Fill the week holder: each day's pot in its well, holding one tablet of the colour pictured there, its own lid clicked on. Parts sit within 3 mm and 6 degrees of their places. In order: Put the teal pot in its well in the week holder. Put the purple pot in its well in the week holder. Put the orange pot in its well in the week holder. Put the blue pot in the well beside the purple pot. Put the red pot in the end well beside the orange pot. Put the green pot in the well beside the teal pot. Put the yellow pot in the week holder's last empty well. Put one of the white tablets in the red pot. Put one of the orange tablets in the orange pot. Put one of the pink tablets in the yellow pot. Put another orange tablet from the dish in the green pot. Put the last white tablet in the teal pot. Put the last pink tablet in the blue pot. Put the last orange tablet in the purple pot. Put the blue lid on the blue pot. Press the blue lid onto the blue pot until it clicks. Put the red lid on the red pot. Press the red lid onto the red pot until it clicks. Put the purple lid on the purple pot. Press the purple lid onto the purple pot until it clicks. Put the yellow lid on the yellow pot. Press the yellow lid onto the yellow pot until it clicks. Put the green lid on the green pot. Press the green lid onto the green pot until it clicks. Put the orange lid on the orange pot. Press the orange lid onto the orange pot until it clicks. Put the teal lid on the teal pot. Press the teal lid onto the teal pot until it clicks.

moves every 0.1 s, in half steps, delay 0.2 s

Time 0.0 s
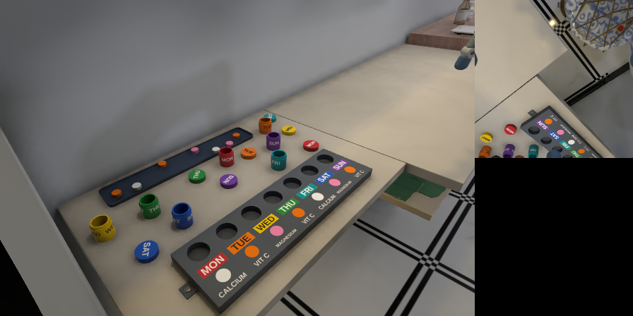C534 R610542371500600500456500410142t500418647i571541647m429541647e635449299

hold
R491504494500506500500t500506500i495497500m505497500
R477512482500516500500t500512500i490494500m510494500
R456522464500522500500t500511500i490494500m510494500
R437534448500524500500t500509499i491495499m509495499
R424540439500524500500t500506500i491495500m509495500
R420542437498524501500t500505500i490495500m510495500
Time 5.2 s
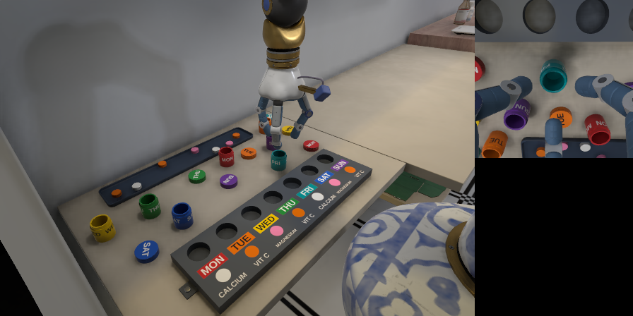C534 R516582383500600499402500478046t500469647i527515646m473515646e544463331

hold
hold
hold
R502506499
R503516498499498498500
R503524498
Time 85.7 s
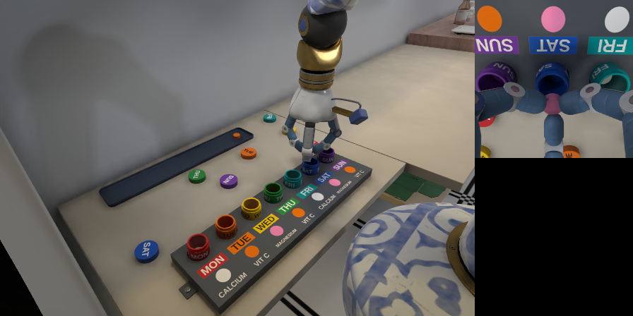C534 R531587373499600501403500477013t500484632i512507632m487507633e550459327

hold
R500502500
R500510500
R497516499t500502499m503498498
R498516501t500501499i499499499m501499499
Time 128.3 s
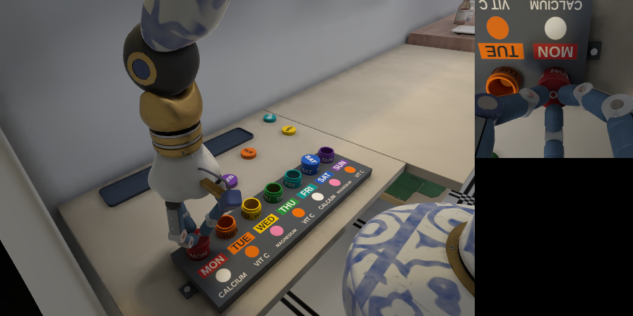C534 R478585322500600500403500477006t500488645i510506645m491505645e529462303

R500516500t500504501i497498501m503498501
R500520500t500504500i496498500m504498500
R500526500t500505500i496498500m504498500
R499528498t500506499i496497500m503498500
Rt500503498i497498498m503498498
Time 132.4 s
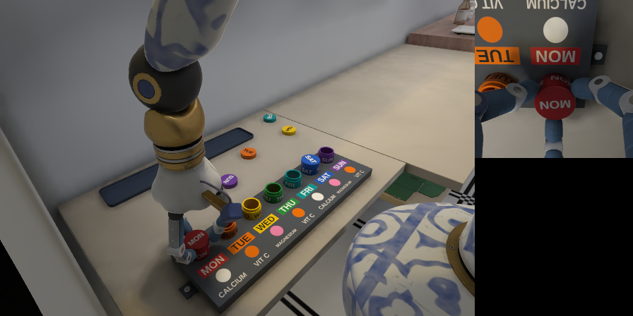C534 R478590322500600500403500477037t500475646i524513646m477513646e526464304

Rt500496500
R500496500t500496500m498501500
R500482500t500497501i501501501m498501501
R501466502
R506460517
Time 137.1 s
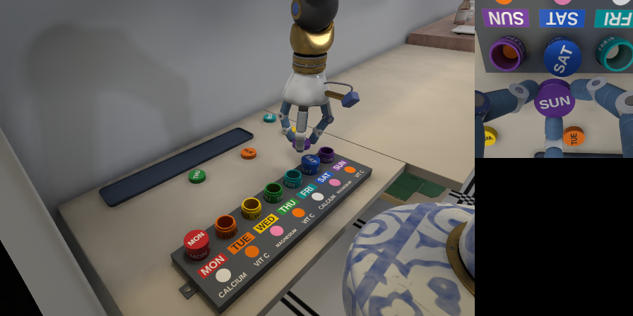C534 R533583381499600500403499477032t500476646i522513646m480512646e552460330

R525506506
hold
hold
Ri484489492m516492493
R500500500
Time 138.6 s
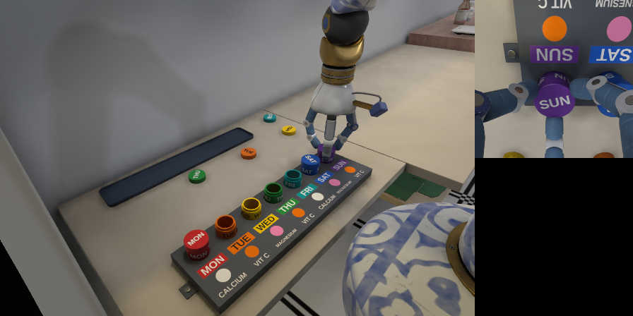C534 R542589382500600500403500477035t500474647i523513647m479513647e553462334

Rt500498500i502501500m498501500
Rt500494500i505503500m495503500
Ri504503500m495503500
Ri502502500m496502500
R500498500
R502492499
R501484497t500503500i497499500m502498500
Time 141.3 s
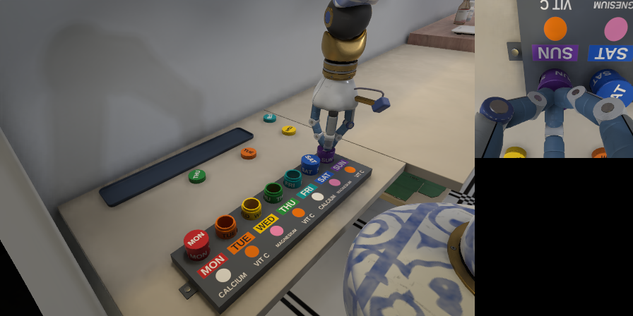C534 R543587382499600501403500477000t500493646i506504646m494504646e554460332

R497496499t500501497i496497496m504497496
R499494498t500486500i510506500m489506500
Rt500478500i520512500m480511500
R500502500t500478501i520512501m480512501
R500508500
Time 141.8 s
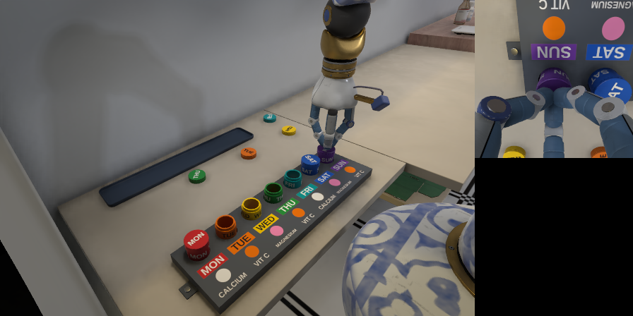C534 R543586382500600500403500477008t500486646i510506645m490506645e555460331

R500510500
R500512500
R500514500t500504500i498498500m502498500
R500512500t500506500i496498500m504498500
R500506500i496498500m504498500
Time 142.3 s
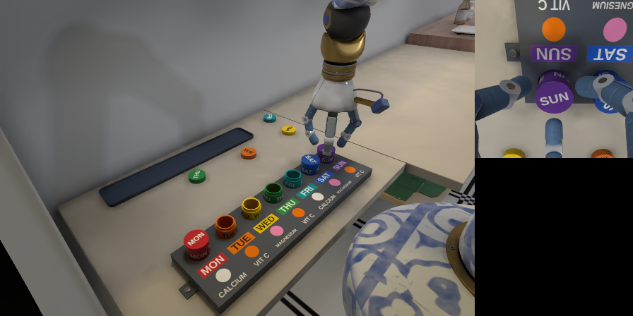C534 R542588382500600500403500477047t500468647i527516646m473516646e554461333

Rt500502499
R500502500t500505498i494496498m506496498
Rt500505500i497498500m504498500
Rt500499500i500500501m500499500
Rt500502499i496498499m504497499
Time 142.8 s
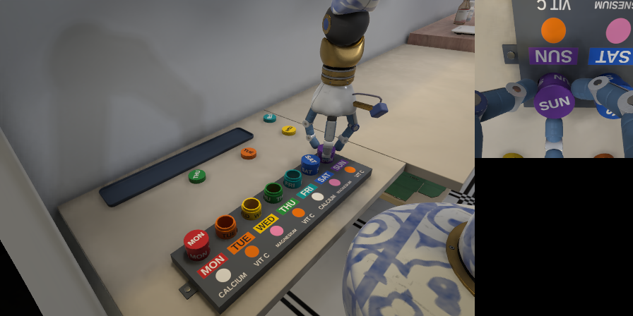C534 R542589382500600500403500477036t500474646i523513646m477513646e554462334

Rt500506497i491495496m509495496
Rt500508497i489494495m511494495
Rt500508497
R500496500i491495496
R500488500
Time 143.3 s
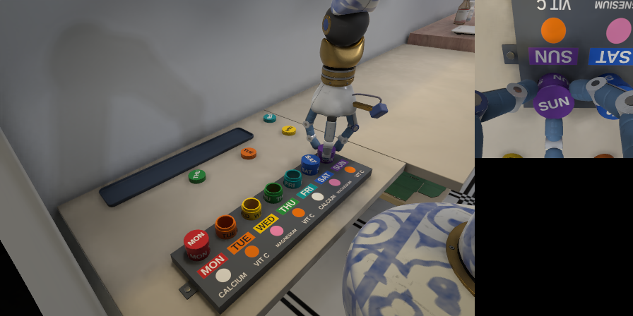C534 R542589382500600500403500477033t500475646i521512646m479513646e554462334

R500486500m509494496
hold
hold
hold
R500506500
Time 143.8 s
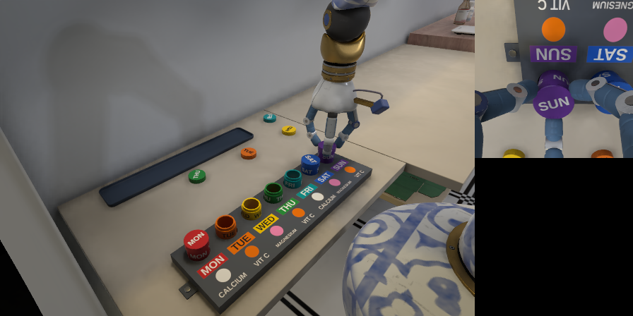C534 R542587382500600500403500477033t500475646i521512646m479512646e554461332

R500514500t500506498i493496497m507496497
R500512500t500502499i498499499m502499499
R500506500t500499500i501500500m499500500
R500502500t500498500i501501500m499500500
Rt500498500i501501500m499501500
Rt500498500i502501500m498501500
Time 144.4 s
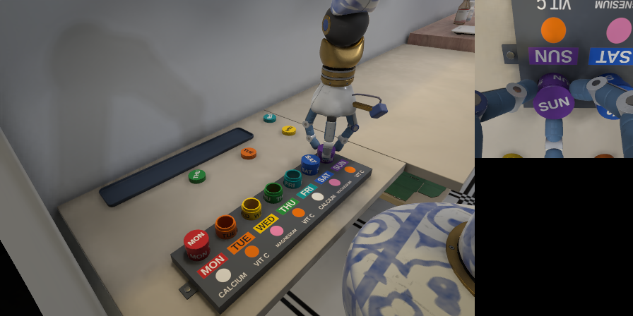C534 R542590382500600500403500477035t500474646i522513646m478513646e554462334

Rt500497500i503502500m497502500
Rt500497500i504502500m497502500
R500496500t500497500m497502500
R500480500
R499466503
R493464523
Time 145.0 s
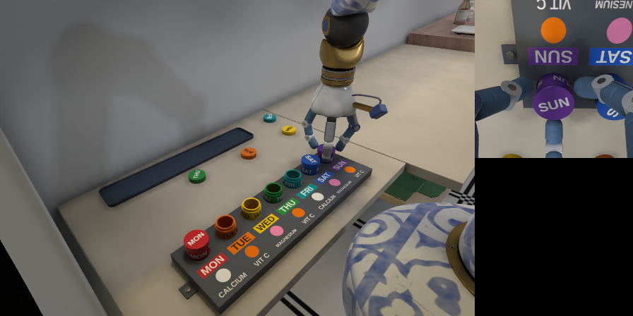C534 R542590382500600500403500477045t500470646i526515646m474515646e554462334

R485470547t500499501i501501501
R476482574499500498500
R469490593
R465500602
R468508603
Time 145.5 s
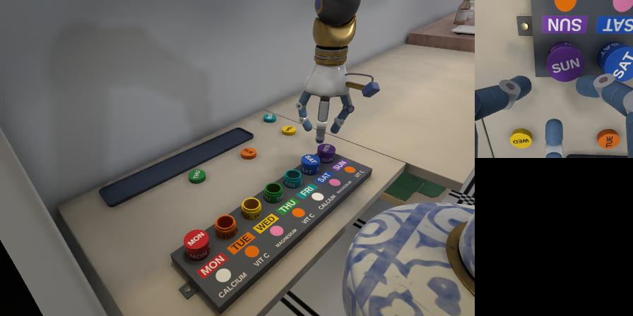C534 R539582391500600500403500477048t500468647i528516647m473516646e553462335

R469524597e472564565
R471538586
R478542563
R487536539
R495520518
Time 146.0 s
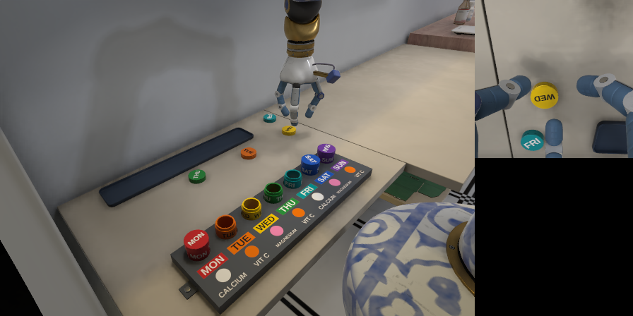C534 R530587419500600499403500477048t500468647i528516647m473516646e545481354

R499508506
hold
hold
R501510502
R499522503
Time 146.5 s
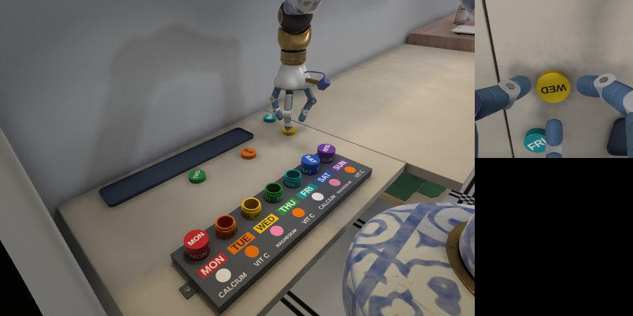C534 R529591422500600500403500478048t500468647i528516647m473516646e545484356

R499528503
R500528500t500504500i497498500m502499501
R500522500t500506500i495497500m503498501
R500514500m504498500
Rt500506500i495497500m505497500
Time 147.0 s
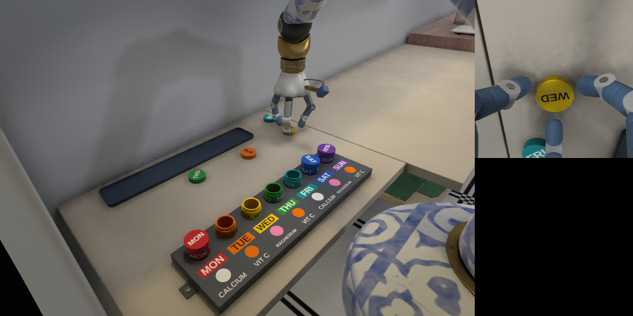C534 R529597423500600500403500478047t500469647i527516647m473516646e544487358

Rt500506500i495497500m505497500
Rt500506500i495497500m505497500
Rt500503498i495497498m504497498
R500500500t500508496i489493495m511494495
R500484496t500512494i483490491m517490491
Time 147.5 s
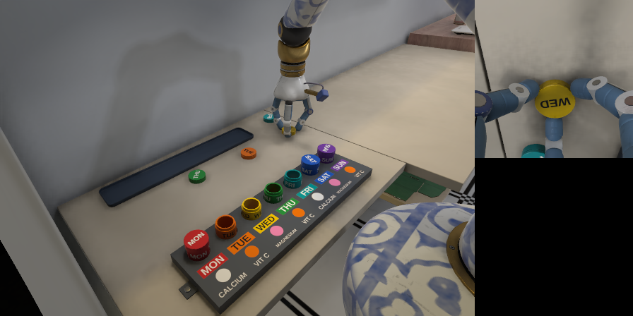C534 R529598423500600500403500478035t500476648i523513648m477513648e544488359

R494462487t500513494i483490491
R486444462i483491492
R476440435
R467450414
R464468405t500512495m517491492
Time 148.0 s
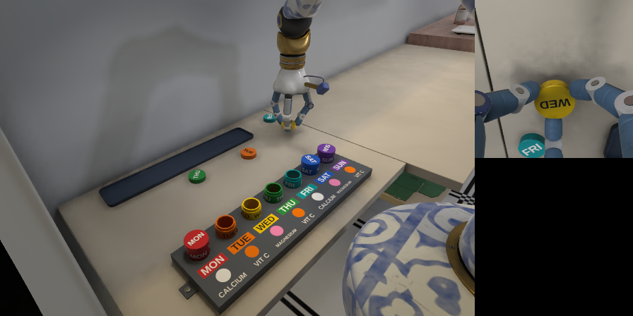C534 R527591419500600500403500478032t500477646i521512646m478512646e545482354

R461484400
R459494396
R459498396e485468439
R459500396
R461502397
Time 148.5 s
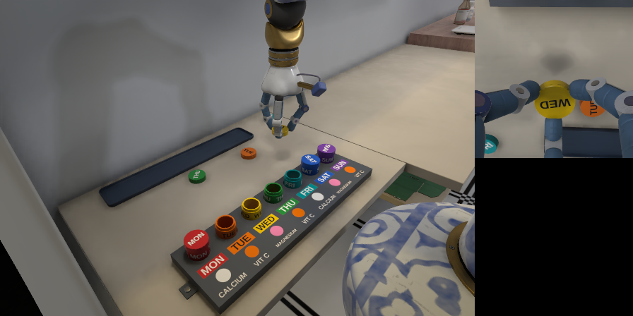C534 R517584391500600501403500477032t500477646i521512646m478512646e542466334

R461502397
R459500396
R460500398
R461502400498500501500
R462504406
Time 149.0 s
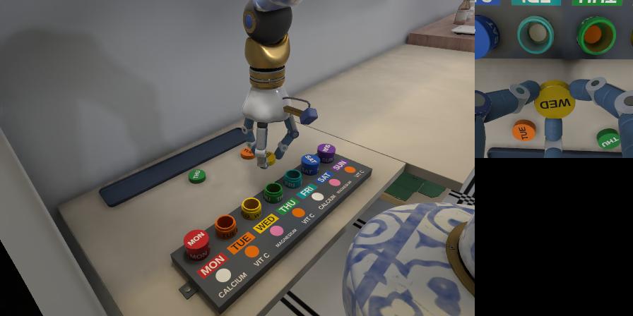C534 R506584363500600501403500477032t500477646i521512646m478512646e540460319

R471502424
R479502447m517492492
R490502473
R497500492
hold
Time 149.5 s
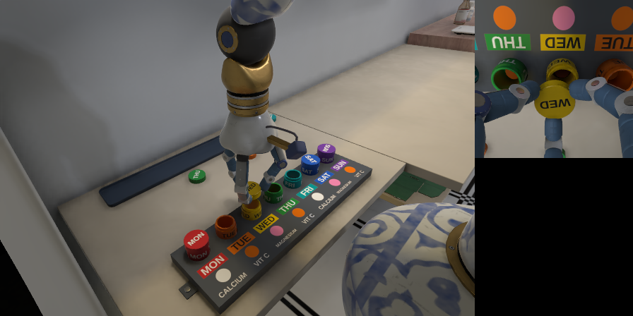C534 R499585344500600501403500477032t500477646i521512646m478512646e539458312

hold
R503508498
R507516493
R506516494
R502512499
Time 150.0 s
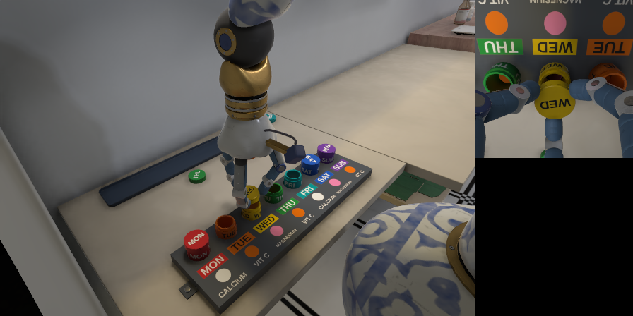C534 R499586342500600500403500477032t500477646i521512646m478513646e539458312

R501510502
R500508500t500509496i487493494m513494494
Rt500503499i496498498m505498498
R500502500t500499500i501500500m499500500
Rt500499500i501500500m499500500
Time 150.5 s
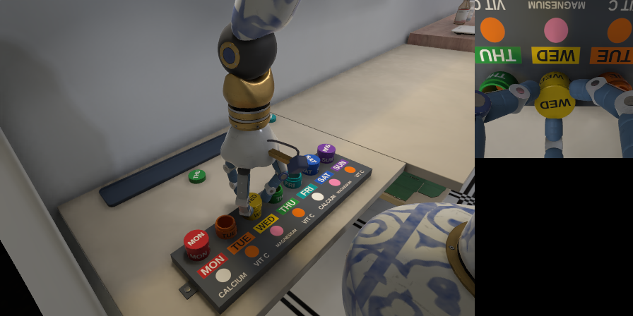C534 R500589342500600500403500477032t500477646i521512646m478513646e537459313

Rt500498500i501501500m499501500
Rt500498500i502501500m498501500
Rt500494500i505503500m495503500
Rt500494500
Ri503502500m497501500
hold
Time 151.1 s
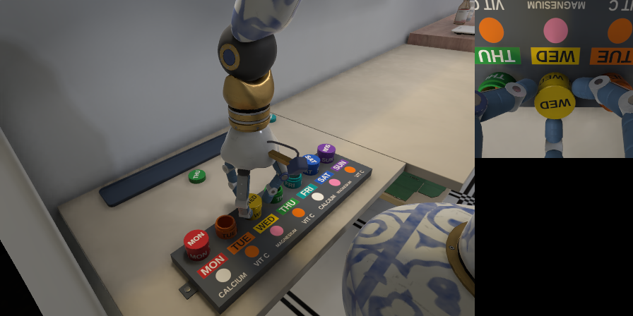C534 R500589342500600500403500477041t500473646i525514647m475515647e537460313

R500492500
R499484498t500502500i497498500m503499500
R499482498t500508500i492496500m508496500
R500482500t500511500i489494500m511494500
R500486500t500511500i489494500m511494500
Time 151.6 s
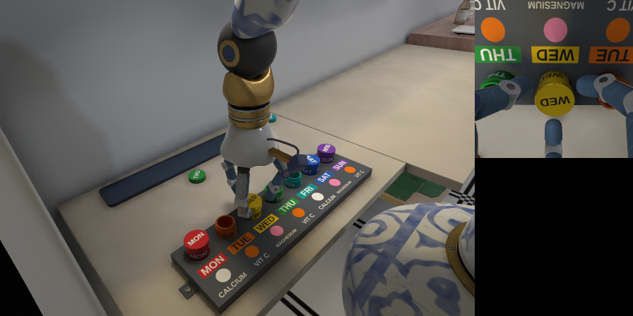C534 R500587342500600500403500477045t500470646i526515647m473515647e539458312

R500492500t500512500i489493500m511494500
Rt500502500i497498499m503498499
Rt500505498i493495496m507496496
Rt500504500i497498500m503498500
R500502500t500502499i497498499m502499499
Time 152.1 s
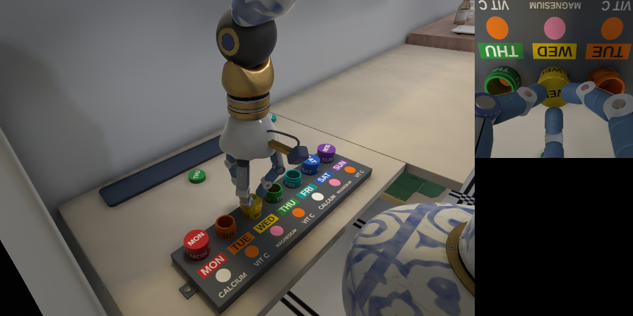C534 R500585342500600500403500477015t500484647i513508647m486508647e540458311

R500506500t500503499i495498498m505497498
R500508500t500502501i498499501m502499501
R500510500
R500514500t500502501i499499502m501500502
R500518500t500504500i497498500m503498500
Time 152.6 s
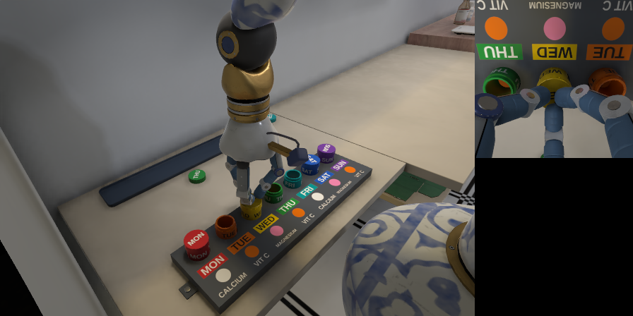C534 R500586342500600500403500477005t500488646i508505646m491505645e539458312

R500526500t500505500i496498500m504498500
R500526500i497498500m503498500
Rt500503501i497498501m503498501
R500520500t500503501
R500512500t500502499i497498498m503498498
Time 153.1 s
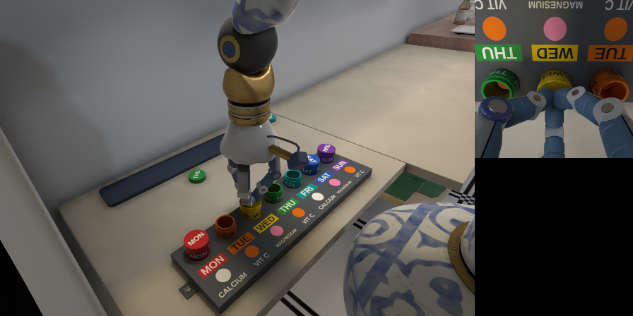C534 R500586342499600500403500477000t500493646i506504646m494504646e538459312

R500506500t500507496i492495495m508495495
R500498500t500509495i489493493m511493493
R500494500t500501498i497498497m503497497
R500494500t500486500i511506500m489506500
Rt500478500i520511500m480511500
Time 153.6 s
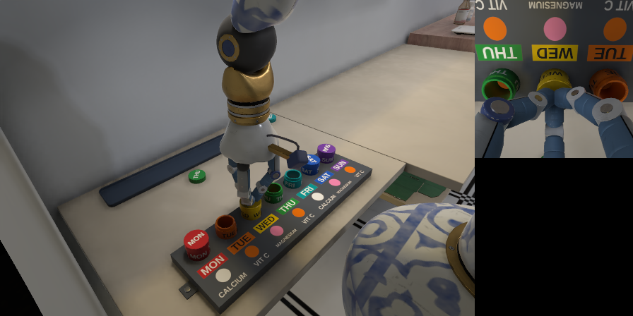C534 R500586342500600500403500477000t500493647i506504646m494504646e539458312

R500502500t500479501i520512501m480511501
R500506500t500487500i514508501m487508501
R500510500
R500512500
R500512500t500504500i497498500m503498500
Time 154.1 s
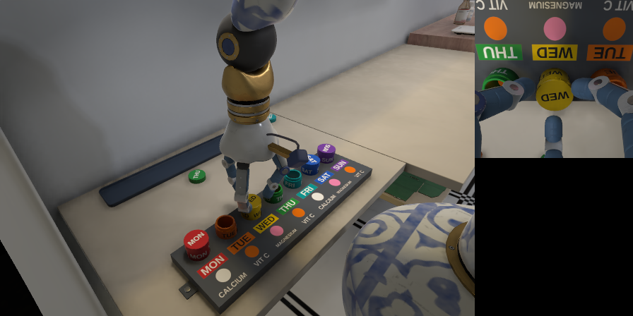C534 R500586342500600500403500477044t500470647i526515647m474515647e538459312

R500510500t500505500i495497500m505497500
R500508500t500505500
Rt500503499i495497498m504497498
Rt500501500i499499500m501499500
Rt500501500i498499500m502499500
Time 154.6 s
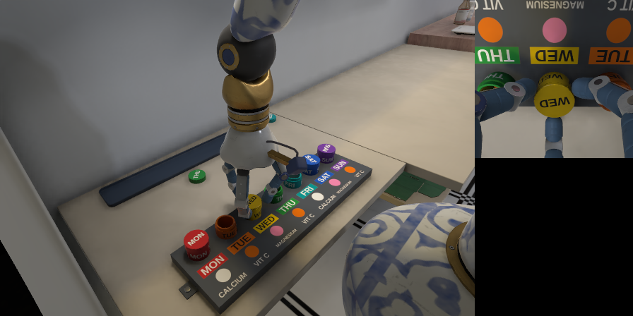C534 R499589342500600500403500477037t500474646i523513647m477513647e537460313

Rt500505499i494497498m506497498
Rt500508497i490494496m511494496
Rt500509497i489493495m512494495
hold
R500494500m510494496
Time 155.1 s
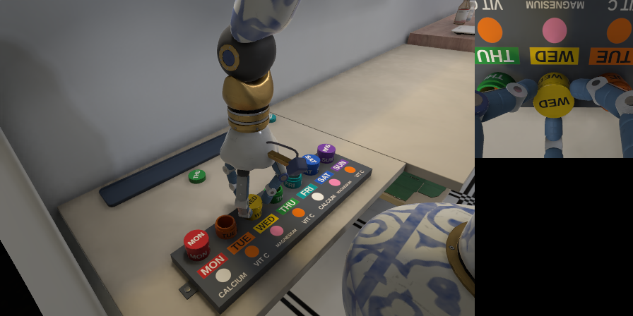C534 R500589342500600500403500477034t500475646i522513646m479512646e537460313

R500488500
R500490500
hold
R500498500
hold
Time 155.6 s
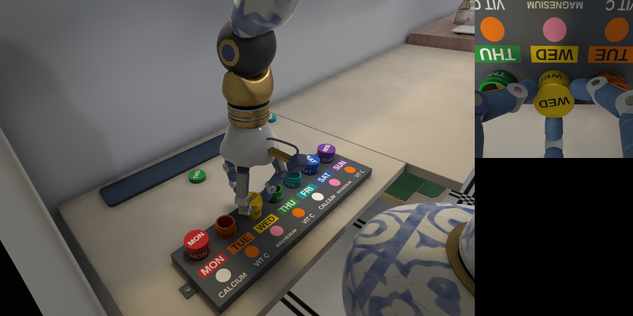C534 R500588342500600500403500477033t500475646i522512646m479512646e538459313

hold
hold
R498506501
R499512503t500506498i492495497m507496497
R499512503t500502499i497498499m503499499
R498506501t500499500i501500500m499500500e491504496
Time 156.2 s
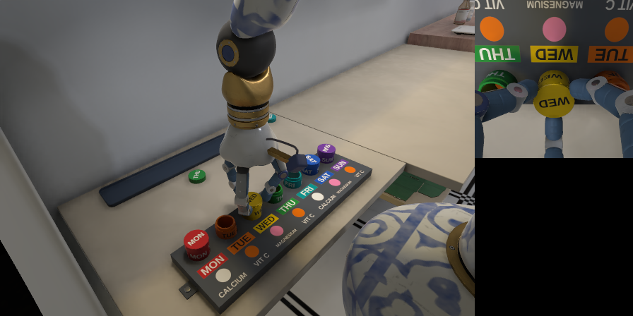C534 R499589342500600500403500477033t500475646i522512646m479512646e537459313

R500502500t500499500i501501500m499501500
Rt500498500i502501500m498501500
Rt500498500i502501500m498501500
Rt500495500i504503500m495503500
hold
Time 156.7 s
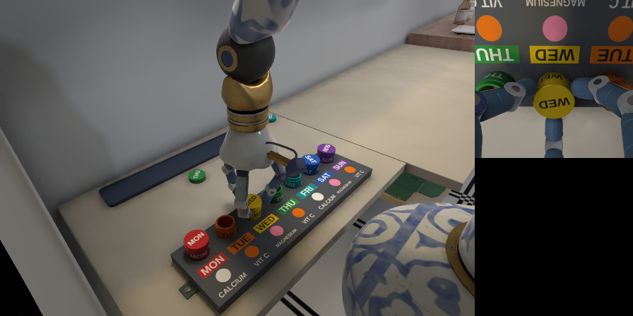C534 R499590342500600500403500477039t500472646i524513647m477513646e536460313

hold
R498480501500488500500
R494460506500476500500
R478452525500468500500
R458454550500464500500
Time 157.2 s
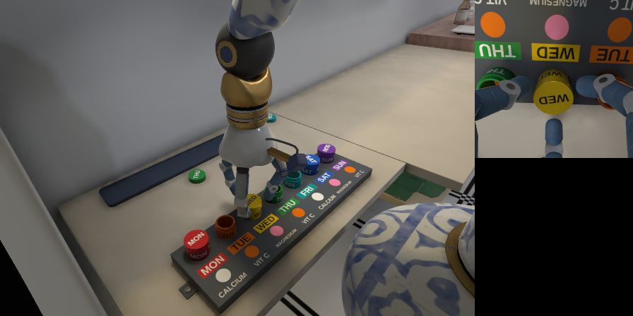C534 R499587342500600500404500472047t500468646i527516647m473516646e537459312

R442470569500462500500
R435488581500462500500
R432504583500462500500
R432516583502462499500
R438534574503462501500
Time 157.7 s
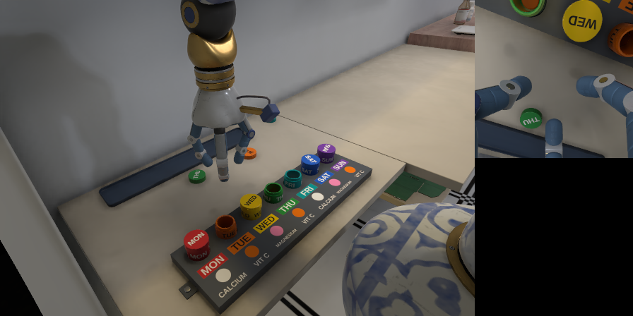C534 R484579360500600499421500439047t500468646i527516647m473516646e533465322

R445550563501462502500
R462552545501466502500
R476544527501472502500
R490524511501482502500
hold
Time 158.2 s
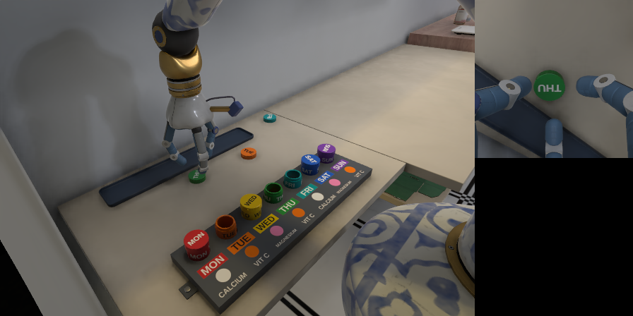C534 R472589374501600499443500418047t500468646i527516647m473516646e524477333

hold
R500500500
R500502500
R500512500
R498522501
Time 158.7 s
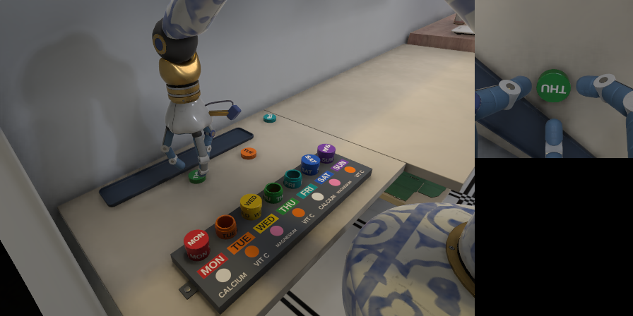C534 R471591375500600500447500415047t500468646i527516647m473516646e523480335

R498528501
R498528501t500503500i498498500m502499500
R500520500t500505500i496497500m504498500
R500512500
Rt500505500i496498500m504498500
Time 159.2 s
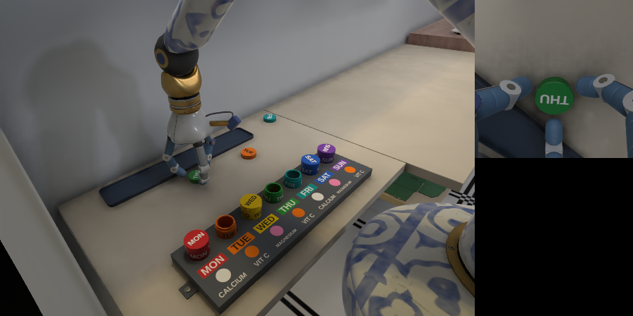C534 R471597375500600500447500415045t500470646i527515647m473516646e521483337

Rt500505500i495498500m504497500
Rt500505500i496498500m504497500
Rt500501500i499500500m501499500
R500498500500502500500t500505498i493496497m507496497
R503484498500512500500t500510496i487492494m513492494
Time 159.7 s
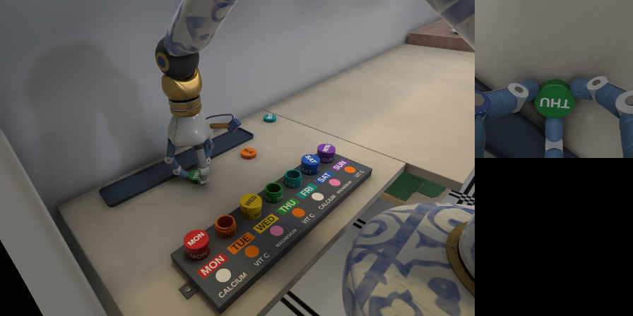C534 R471598375500600500447500415035t500476647i523513647m477513647e521483337

R510466494500524500500t500513494i483490492m517490492e504474476
R529448482500532500500i484491492e520454464
R550442471500536500500
R570452461500538500500i485491493
R581466452500538500500
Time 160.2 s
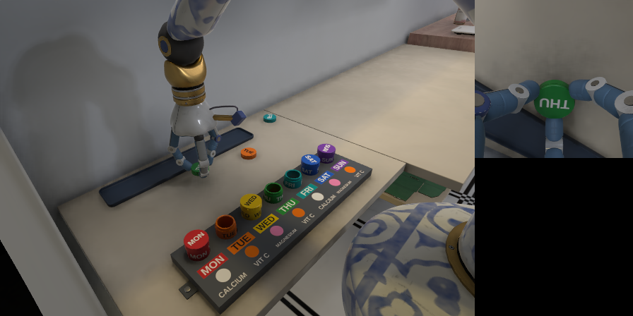C534 R475590373500600500432500427032t500477646i521512646m478513646e523478333

R586480449500538500500
R587490448499538498500
R587498450499538498500
R582502451499538498500
R565504461497534499500
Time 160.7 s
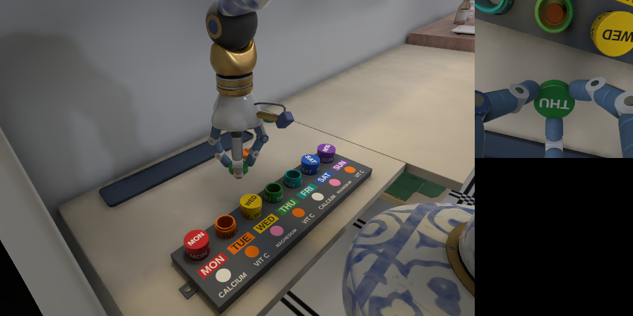C534 R499584359499600501409500458032t500476646i521512646m478513646e538461319

R545506474497530499500
R521506489499518498500
R507502496
hold
hold
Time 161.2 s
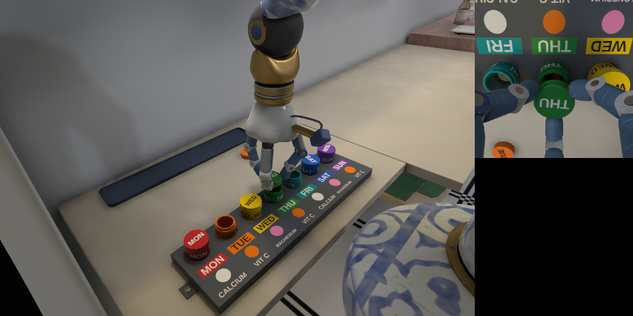C534 R509585353500600500402500478032t500476646i521512646m478513646e543457316

R503508498
R506516494
R507516496
R503512498
R500510500
